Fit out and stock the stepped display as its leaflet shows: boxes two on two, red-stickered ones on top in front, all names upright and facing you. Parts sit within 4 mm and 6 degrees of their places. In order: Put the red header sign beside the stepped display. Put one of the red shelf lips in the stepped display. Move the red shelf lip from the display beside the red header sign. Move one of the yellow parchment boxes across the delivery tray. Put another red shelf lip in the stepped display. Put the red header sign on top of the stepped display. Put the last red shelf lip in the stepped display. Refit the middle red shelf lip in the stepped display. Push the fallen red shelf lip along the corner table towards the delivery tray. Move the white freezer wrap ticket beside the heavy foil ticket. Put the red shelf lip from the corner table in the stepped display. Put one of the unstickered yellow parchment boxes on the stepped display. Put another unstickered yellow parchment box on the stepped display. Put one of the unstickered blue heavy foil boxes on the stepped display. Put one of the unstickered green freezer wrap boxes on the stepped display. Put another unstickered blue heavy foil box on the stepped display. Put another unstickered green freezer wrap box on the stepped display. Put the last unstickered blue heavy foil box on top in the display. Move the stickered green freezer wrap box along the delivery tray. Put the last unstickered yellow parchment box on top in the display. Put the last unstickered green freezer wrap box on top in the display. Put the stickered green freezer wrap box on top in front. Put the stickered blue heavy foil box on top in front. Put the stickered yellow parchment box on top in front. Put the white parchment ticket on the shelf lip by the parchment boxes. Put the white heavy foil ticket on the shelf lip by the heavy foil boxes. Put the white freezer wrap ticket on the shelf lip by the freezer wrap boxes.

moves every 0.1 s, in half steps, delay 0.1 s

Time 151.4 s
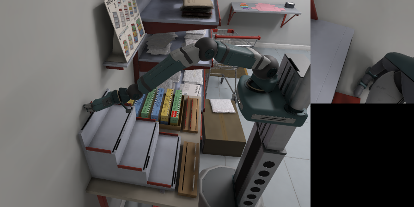C538 R419658440417541538449474418026t516501625i520541614m507544574e551597461

Rt503488498i500499501
Rt499497499i500501502
Rt497503500i501504504
Rt497506501i501508505
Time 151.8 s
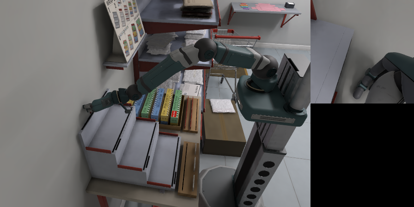C538 R418658440417541538450474418032t517493623i520537614m507543573e550597460

Rt498505501i501510506
R494500501
hold
Ri500510505
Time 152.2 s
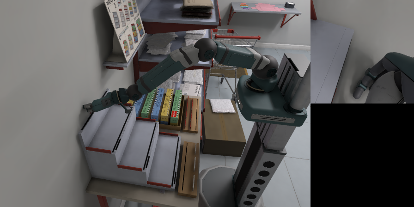C538 R419658440417541538450474418028t515498624i520538614m507544574e550597460

hold
hold
Ri501510506
hold
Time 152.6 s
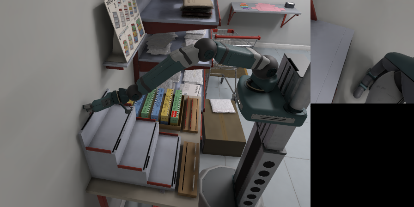C538 R419658440417541538450474418028t515498624i520539614m507544574e550597460

R492498501
Ri502510506
hold
hold
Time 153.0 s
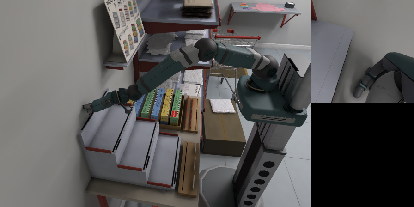C538 R419658440417541538450474418028t515498624i520539614m507544574e550597460

R492500501
Rt500502500i500513507
R509494504t500505500i496520511
R530486509
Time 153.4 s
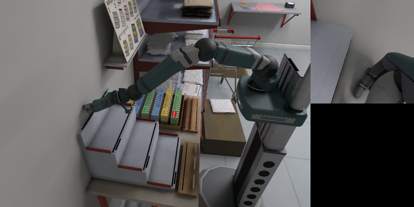C538 R420658440417541538450474418028t515500625i520543617m507544574e551596460

R557474520498502500500t500505500i496515508
R577468533498502498500t500507500i498505504
R579478557491508494500t500508500i500497501
R568496581483514487500t500508500i501494500
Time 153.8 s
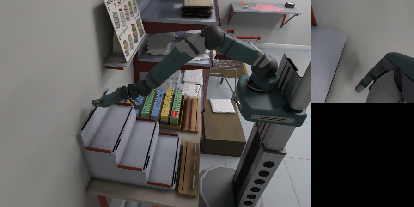C538 R434653446418543538447472420026t515508625i516556626m507544574e558580463

R553516598477520484500t500509500i501495499
R543528604474522482500t500508500
R542532606472524483500t500508500
R541532604473526485500t500507500
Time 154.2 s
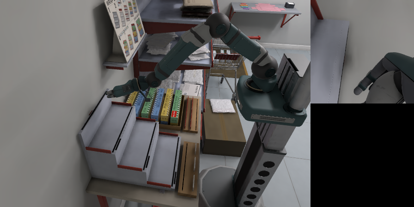C538 R444659466430559540433466434014t515518625i517551625m507544574e562573471

R543536604471526485500t500507500
R543538602470528483500t500507500
R543538602469530483500t500507500
R543538602469530485500t500507500
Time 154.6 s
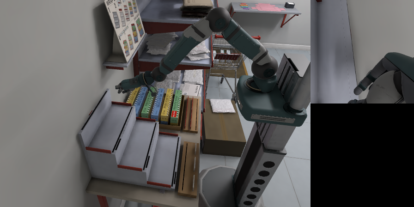C538 R454667486445575538418462457006t516527625i517551625m507544574e564571479

R545538602467532486500t500507500
R545538602467534484500t500507500
R543538602467536484500t500507500
R541542602465538484500t500506500
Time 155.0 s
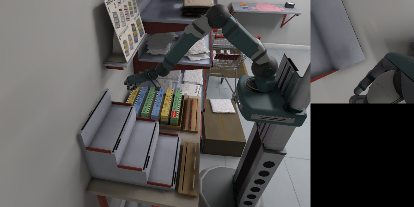C538 R463676506462588529408464487000t516535625i517551625m507544574e565571488

R536548599467536486500t500506500
R529554592473534487500t500506500
R515554572482524489500t500506498i501495499
R505548548491514494500t501514494i502485494m500500497
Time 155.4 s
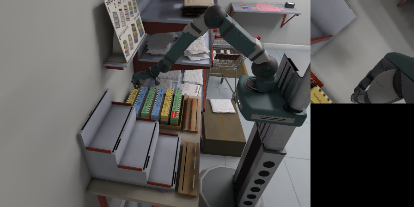C538 R469687523476595518405473515000t516540625i517552626m507544574e564576496

R498532525t500506498i501493498
Rt500504499i501496499m500500497
Rt500503499m500500497
R502500502i501496499m500500497
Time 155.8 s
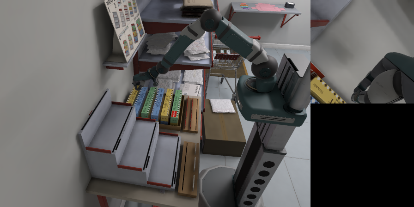C538 R469691526477596517405474518000t515540625i517551625m507544570e562579498

R500500502
R498492509500500498500t500500499i500502500m499500500
R495480517501500496500t500487500i498516502m500500503
R493488530502500491500t500475500i498527501m500500506
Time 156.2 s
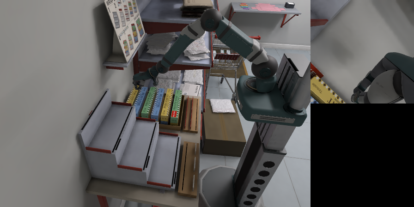C538 R469689527479596518405476518000t515536624i517552626m506544569e563578499

R489508541502500487500t500476500i498529500
R486526545501500486500i499519498
R486532545502500487500
R486532543502500487500i500502499
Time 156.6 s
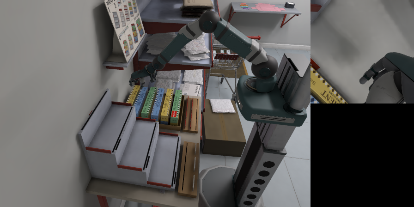C538 R466693536488597519403484518034t515513624i515581626m506544574e560583502

R482532544500502488500
R475532541500502490500
R471532540500500490500t500501500
R470532536498500490500
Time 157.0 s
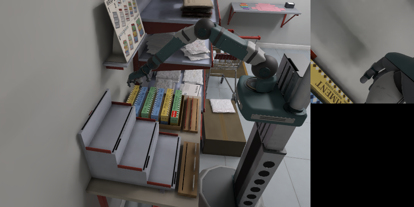C538 R462700545496598519402493518035t515512624i515581625m506544574e556594507

R470532534498500490500
R472538527499500492500
R477546520499500496500
R486548513500500498500
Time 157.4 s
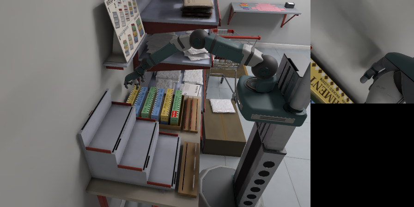C538 R456708550503598517402499518034t515513624i515581625m506544574e553608510

R493544507
R496530503500500500500
R498514500
hold
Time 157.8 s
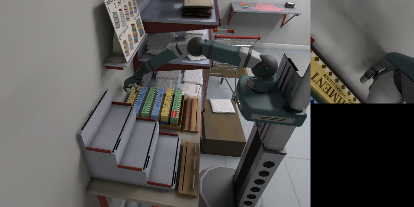C538 R455714551503598517402500518034t515513624i515581625m506544574e552616510

hold
R500514500
R498528500
R498538498
R498538498
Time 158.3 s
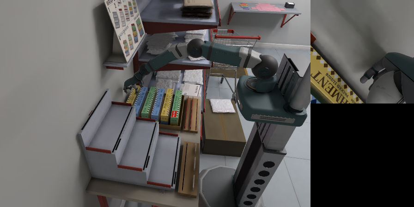C538 R455718551503598517402500518034t515513624i515581625m506544574e551620510

R500532500
R500524500
R496512501
R492508501
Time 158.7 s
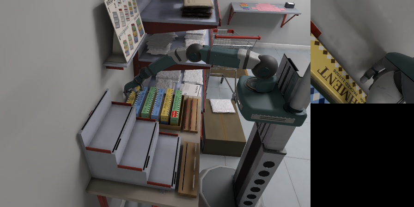C538 R455724551503598517402500518033t515514624i515581625m506544574e551625510

R496506501
R502508500t501500500
R498508500
R492506501
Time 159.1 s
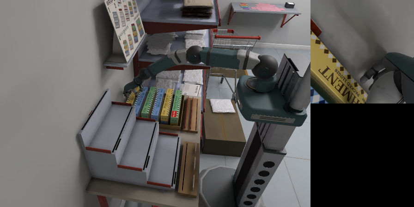C538 R454725551503598517402500518035t515512624i515581625m506544574e551627510

R492512499
R498516500
R502514500
R500506500t501502500
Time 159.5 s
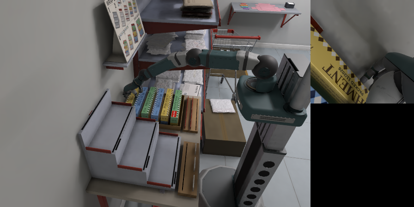C538 R454728551503598517402500518035t515512624i515581625m506544574e551631510

hold
Rt500501500
R500500500
hold
Ri500495500
hold
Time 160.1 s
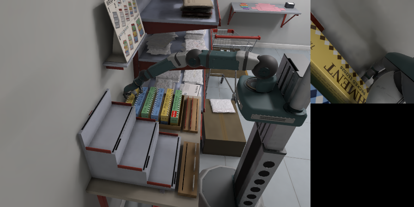C538 R454728551503598517402500518035t515513624i515581625m506544574e551631510

Ri500495500
Ri500495500
Ri500495500
Ri500495500
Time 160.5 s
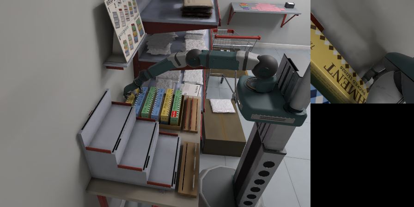C538 R454728551503598517402500518031t515513624i515574625m506544574e551631510

Ri500495500
Rt500505500i500497499
Rt501510499i501493498m500500498
Rt501515498i502488497m500500497
R500488500m500500497
R500464500500500502500t500514498i501487497m500500497
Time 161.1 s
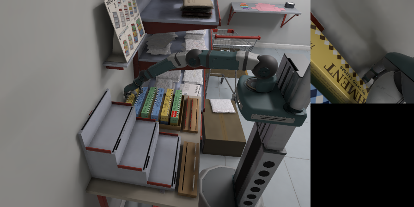C538 R454728551503598517402500518028t515515624i516571625m506544572e551631510

R502442498504500513500m500500497
R509430496512502530500m500500497
R517438493516502544500
R523456492518504552500m500500497
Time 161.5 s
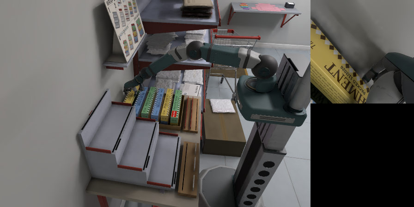C538 R454717551489597523403485519028t515515624i515571625m506544568e552612510

R531474490518504554500
R541480490516504554500m500500497
R559474489513506547500
R583466485504506534500m500501498
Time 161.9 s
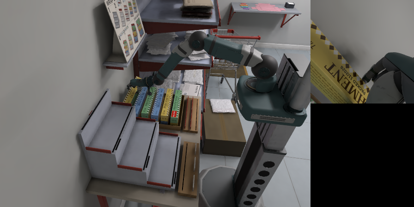C538 R460710549456583534416448517028t515515624i515571625m506544565e553606510

R601460484499506514500
R607460485495506493500
R605466485491504475500
R605472483491502463500
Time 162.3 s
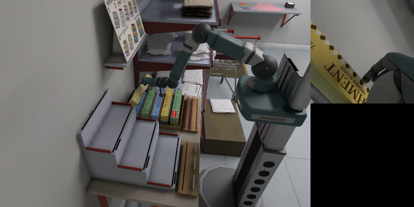C538 R480701546452580536420443522028t515515624i515571625m506545563e560590510

R607480483492500455500
R609484482493496448500
R606494481492494447500
R602504479490492447500
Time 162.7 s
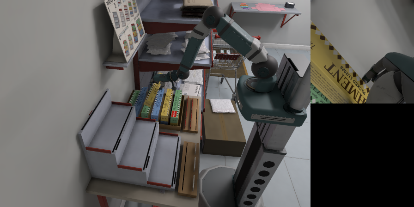C538 R503698541479593531407472523028t515515624i515571625m506545563e571572507

R582520483492492455500
R553534490494494469500
R526534497495496483500
R508518501
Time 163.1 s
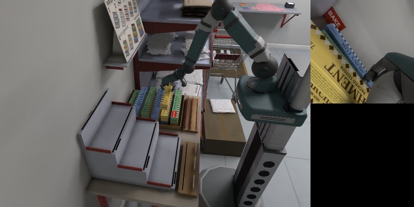C538 R519703538503597526402498519028t515515624i515571625m506545563e573570507

R502504502500500498500
hold
hold
R496518501
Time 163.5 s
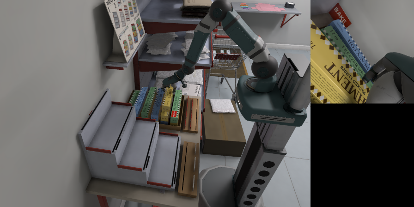C538 R519704538505597525402500518028t515515624i515571625m506545563e573570508

R494534501498502500500
R494542501
R496540503
R500534502
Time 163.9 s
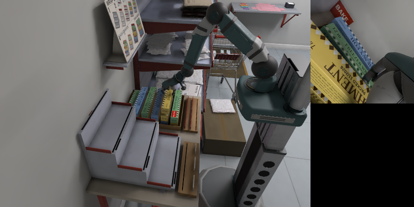C538 R518711538505597524402500519028t515515624i515571625m506545563e569577510

R503526504
R500514502
hold
R500498500
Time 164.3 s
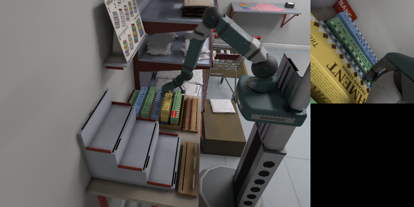C538 R518716539505597525402500519028t515515624i515571625m506545563e567580511

hold
R502500502t501510499i502490498
Rt500503500i500497500
R500500500t500499500i500501500
Rt500497500i500503500
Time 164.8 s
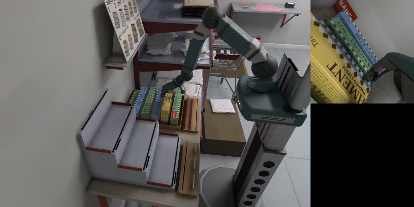C538 R519716539505597525402500519029t515514624i515572625m506545563e567580511

Rt500495500i500505500
Rt500495500i500509500m500499505
Rt500499500i500507500m500498507
Rt500502500m500499507
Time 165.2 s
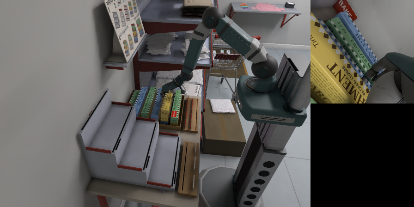C538 R518716539505597525402500519038t515509624i515580625m506544566e567580511

Rm500500506
hold
hold
R500476500t500512500i500488500m500500501
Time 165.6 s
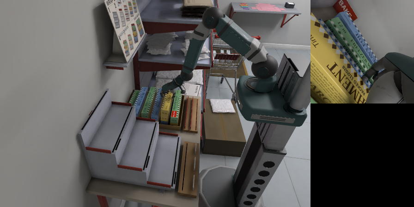C538 R518716539505597525402500519036t515511624i515582625m506543573e567580511

R492452499498502502500
R464442494490512510500t500499500i500488500
R435448488479524518500t500503499i500496499
R413470479472532525500t501518496i502483495m500500498
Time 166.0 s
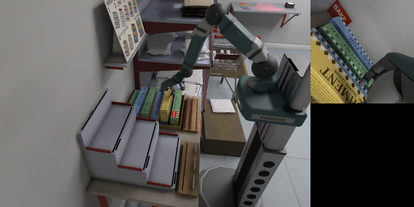C538 R514707538501598520403496525024t515518624i515569625m506543574e570574508

R404492475467536528500t503531492i504474491m500500497
R403506471465536529500t500504501i500494502m500500501
R403512469465534529500t499501503i499503504
R404516467463534529500i498507504
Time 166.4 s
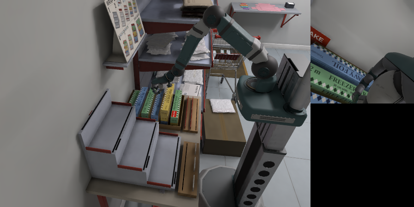C538 R494705532485599498414488550000t516535622i517554624m506543573e564580505

R406518464461534530500t500504499i501494498m500501500
R408520462461532530500t501517493i503480492m500500497
R410520462460530528500t500504499i500497499m499500500
R409522460458530526500t501510497i501494497m500500498
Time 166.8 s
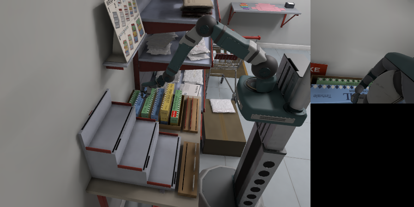C538 R473709524463590478431490572000t515539622i517549623m506544573e556591502

R411526459456530526500t500504500i500500499m500500497
R413528459456528526500t500498501i499504501
R413530457456528526500m500500497
R413538459456526524500m500500497
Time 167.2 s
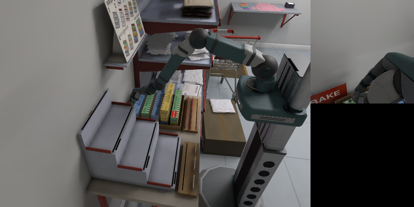C538 R454713515442572462449504586000t515539623i517553624m506544570e549606497

R419544466459522522500t501506498i501494498
R437544477472514515500t501514495i502487495m500500498
R460538491485508509500t501514495i502487495m500500497
R482524499t500494502i499508503m500500507
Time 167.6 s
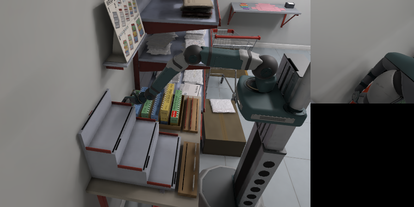C538 R438721508429554455459520589000t515541622i517551623m506544567e546624494

Rt500497501i499504502m500500507
R500502502500500500500t500495502i499506502m500500504
Rt500497501m500500502
hold
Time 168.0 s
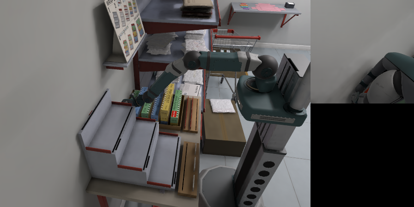C538 R437723508428552455460521589000t515536624i516558626m506543573e546626494

R500502502
R498512500t500501500i500499500
R494524501t500501500
R496528501
R498522502
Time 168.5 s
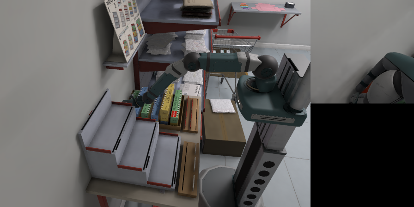C538 R436726508428552455459521589000t515537624i516556626m506543574e546631494

R502510510500502500500
R503506518500504500500
R505504530500504500500i500503500
R506504535500506500500i499504501
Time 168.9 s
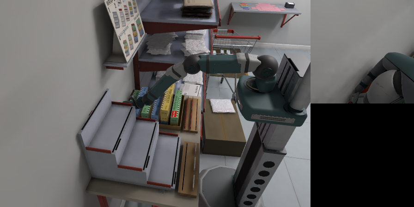C538 R436728510427552456461521589000t515537624i517554625m506543574e546633495

R510502543500506500500i499506501
R511502547500508500500
R511502549500508498500i499506502
R509502551500508498500i499506502
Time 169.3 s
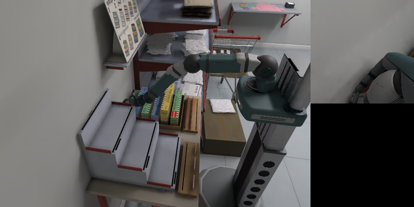C538 R438728519425552459465521591000t515537624i516555624m506543574e547633499

R509504551500508500500
R511504551500508500500
R511504551500508498500i498507502
R509504551500508498500
